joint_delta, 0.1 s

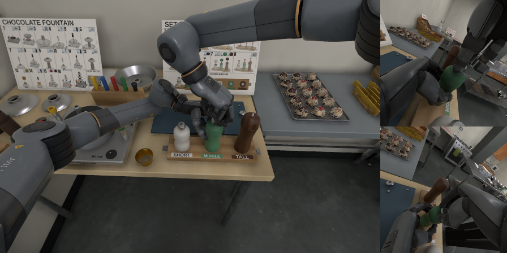R joints 113 36 -110 79 -63 105 -11, 491 -72 1021, 0 0 -100, -45 -90 0, 17, tips 16 32 123, 25 63 124, 6 68 125, -14 43 56. L joints 62 32 -76 58 -29 71 148, 493 -73 946, -82 -36 -45, -40 91 -1, 39, tips 17 -18 123, 26 -75 124, 6 -73 124, -14 -43 56. Torso joints 641. Base. Head 0 49. Camera 128 0 1393, 66 0 -75, 0 -100 0

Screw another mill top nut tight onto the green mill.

R503504503514488492481502t501498500i500501500m500501499r500500500 L500500500500500498501485t503478496i499509498m500507498r500500500 B500500500
